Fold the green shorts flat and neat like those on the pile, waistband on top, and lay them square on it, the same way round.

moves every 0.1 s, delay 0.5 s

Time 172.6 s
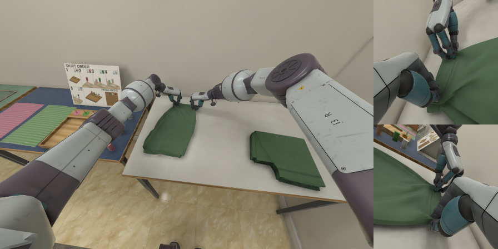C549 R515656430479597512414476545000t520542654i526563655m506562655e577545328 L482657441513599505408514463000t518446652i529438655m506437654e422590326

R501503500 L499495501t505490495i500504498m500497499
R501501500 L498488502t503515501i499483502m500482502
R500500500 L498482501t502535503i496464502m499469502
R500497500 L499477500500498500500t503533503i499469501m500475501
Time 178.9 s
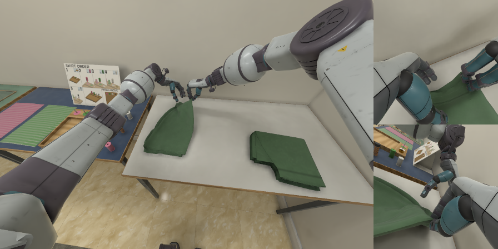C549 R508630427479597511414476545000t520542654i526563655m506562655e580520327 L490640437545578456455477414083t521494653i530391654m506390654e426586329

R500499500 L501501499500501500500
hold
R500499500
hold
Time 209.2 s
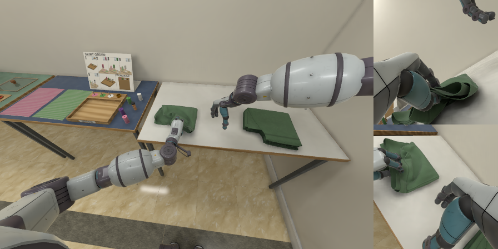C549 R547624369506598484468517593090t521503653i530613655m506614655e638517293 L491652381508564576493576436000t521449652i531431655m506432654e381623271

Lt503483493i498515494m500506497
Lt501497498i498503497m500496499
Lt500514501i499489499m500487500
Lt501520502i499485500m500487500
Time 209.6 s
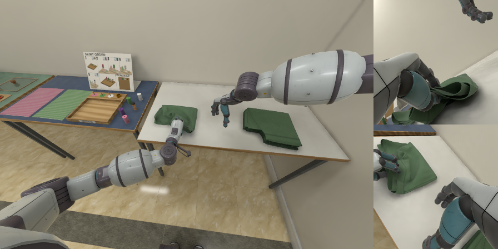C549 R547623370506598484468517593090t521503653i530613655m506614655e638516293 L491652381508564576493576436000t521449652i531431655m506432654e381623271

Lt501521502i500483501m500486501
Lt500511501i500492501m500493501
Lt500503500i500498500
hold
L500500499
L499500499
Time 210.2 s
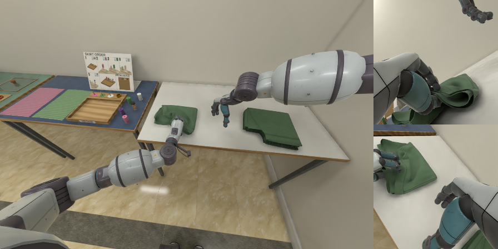C549 R547623370506598484468517593090t521503653i530613655m506614655e638516293 L491652381508564576493576436024t521464653i530419654m506420654e381623271

L499500499
L499499498
hold
L499500499
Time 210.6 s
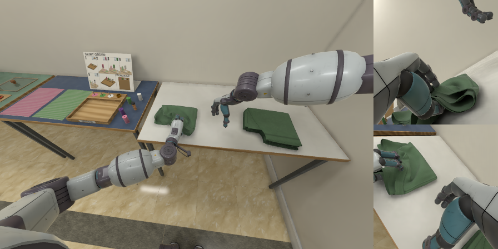C549 R547623370506598484468517593090t521503653i530613655m506614655e638516293 L491652381508564576493576436035t522470653i530414655m506414655e381623271

L499500499
L499500499
hold
hold
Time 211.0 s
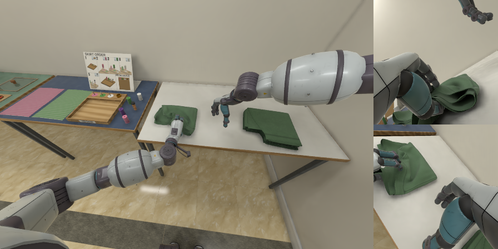C549 R547623370506598484468517593090t521503653i530613655m506614655e638516293 L491651380508564576493576436035t522470653i530414654m506414655e381623271

L500500498t500501500i500499500m500498500
L499500495t500505500i500495500m500495500
L498500489t500507500i500493500m500493500e496498497
R500500500 L498500485e494498495
L498499481e493499491
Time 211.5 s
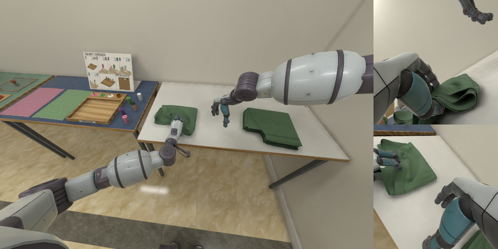C549 R547623370506598484468517593090t521503653i530613655m506614655e638516293 L490652380508564576493576436035t522470653i530414654m506414655e380623270

L497499479e492500489
L495498479499500500500e491498490
L494498480497500500500e490496491
L494494481496500500500e490494493
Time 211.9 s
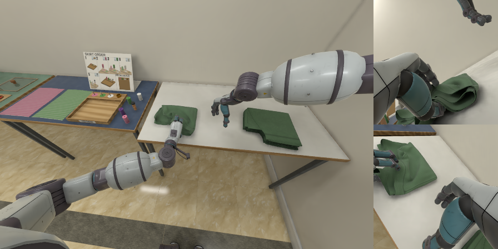C549 R547623370506598484468517593090t521503653i530613655m506614655e638516293 L490651375508564576493576436048t522476653i530408655m506408655e378622269

L494492482495500501500e489492495
L492489485493500501500e487489499
L490484490491499501500e487486503
L488482495491499501500e486484505
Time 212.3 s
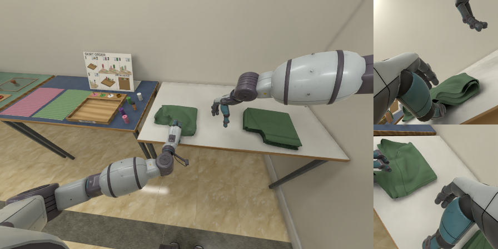C549 R547623370506598484468517593090t521503653i530613655m506614655e638516293 L488651366508566575493575434049t522477653i530407655m505407655e374621264

L489481498492500501500e487483507
L490483499493500501500
L492484501495500501500
L493489502497500501500
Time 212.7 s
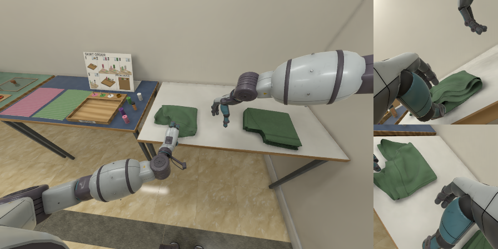C549 R547623370506598484468517593090t521503653i530613655m506614655e638516293 L484646359507573568493568427049t522477653i530407655m506407655e369617263

L496494501498500500500
hold
hold
hold
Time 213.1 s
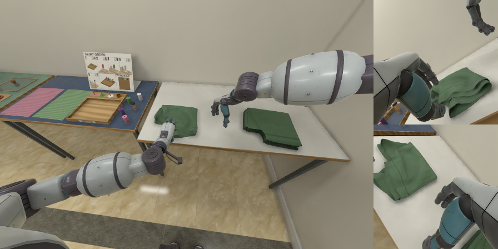C549 R547623370506598484468517593090t521503653i530613655m506614655e638516293 L480639359506580560492560421049t522477653i530407655m505407655e364610266

R498500504t500504500i500497500m500497500 L499498503499500500500t500503500i500497500m500497500
R496500508500501501500t500507500i500493500m500493500 L498496507497500500500t500505500i500495500m500495500
R491500515500502501500t500510500i500490500m500490500 L497493513495501500500
R488501521500504501500t500511500i500489500m500489500e483498516 L495491518494501500500t500503500
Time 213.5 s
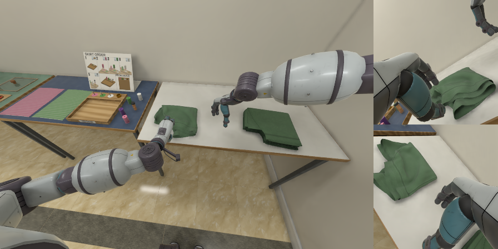C549 R547623370506598484468517593090t521503653i530613655m506614655e638516293 L479637359506581559492559420049t522477653i530407655m506407655e363609266

R485502527500505501500t500502500i500499500m500499500e480501519 L494490524492501500500
R482502530501505501500t500510500i500494500m500497500e478504520 L493489528490502500500e498480522
R482503530501505501500t499500500i500497500m500497500 L493489530489502500500e498479523
R483503531501505501500t500503500i500496500m500495500 L493490531489502500500e501481522
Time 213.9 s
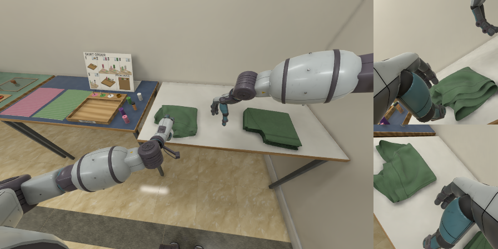C549 R545623374505599483469517594077t522509653i530607655m506607655e636517296 L478636362506583555491556417058t521481653i530403655m505403655e363607269

R483505530501506502500t500508499i500494499m500496499 L494494532489502500500e503483521
R482504531501506502500t500501500i500499500m500499500 L494495534489501499500e505484522
R483506530501506502500i500501500 L493496535489501499500
R484507529501506501500 L493498536489502500500
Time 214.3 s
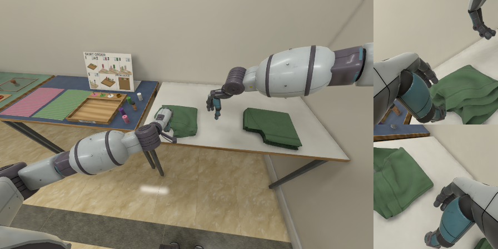C549 R538624386502599483476517596062t521518653i530599655m506601655e626518304 L475632373507590543489544411059t521482653i530402655m505402655e362599277

R486506528501505501500 L494499537489502500500
R487507526502505501500 L494501537490501500500
R489509524502505501500 L495505537491500500500e516492523
R490510523502504501500 L495507536492500500500
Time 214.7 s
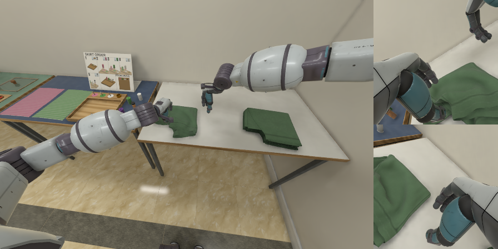C549 R530627399498598483484517597058t521519653i530597654m506598655e615522313 L472630387508596527487528405059t521482653i530402655m505402655e364593287

R491510523502504501500 L495509535492501501500
R491512521501504501500 L495511535492501501500
R490514520501504500500 L496513535491501501500
R489516518502505500500 L497515534491501500500
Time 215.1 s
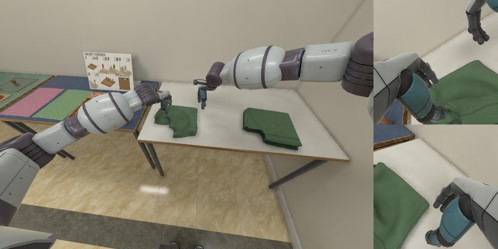C549 R524630411495599484492516598060t521518653i530598654m506599655e605527319 L470631402508599511485512402059t521482653i530402655m505402655e371589298

R487519515502505501500e478513508 L498518531492500500500
R486523512502504501500e478514507 L499521528492500501500
R486524507 L501523521
R489524502501501500500 L501524513
